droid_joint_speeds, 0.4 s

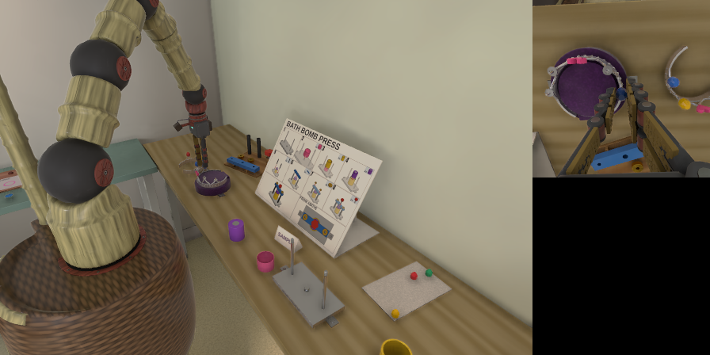R joints -36 43 2 98 1 36 48, 539 368 90, 0 1 -100, 23 97 1, 16. Torso joints 257. Base. Camera -83 -667 687, 59 64 -50, 72 -69 -3

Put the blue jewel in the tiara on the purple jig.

[0.00, -0.01, 0.00, 0.01, 0.00, 0.00, 0.00, 0.77, 0.000, 0.000, 0.000, 0.000]
